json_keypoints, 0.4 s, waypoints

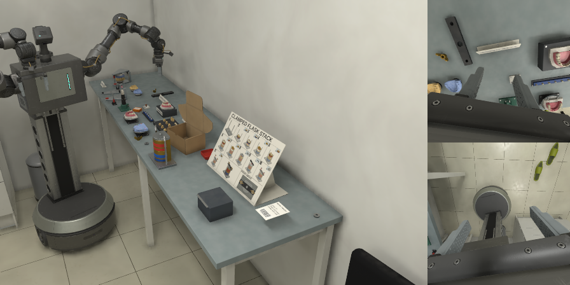R 342 -181 350, 0 0 -100, 0 -100 0, 110. L 171 705 208, 0 0 -100, 78 -62 0, 55. Base. Camera 2371 -773 1039, -66 59 -46, 67 74 -1
{"right": {"points": [342.0, -181.4, 470.4, 342.1, -116.1, 350.6, 342.1, -246.1, 350.3]}, "left": {"points": [171.1, 705.0, 328.4, 200.8, 681.6, 208.5, 142.2, 728.1, 208.3]}, "base": [0.0, 0.0, 0.000]}

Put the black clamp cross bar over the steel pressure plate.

{"right": {"points": [342.1, -181.6, 470.3, 342.2, -116.4, 350.5, 342.2, -246.4, 350.2]}, "left": {"points": [65.5, 783.2, 227.5, 101.8, 772.8, 107.6, 29.7, 792.6, 107.4]}}
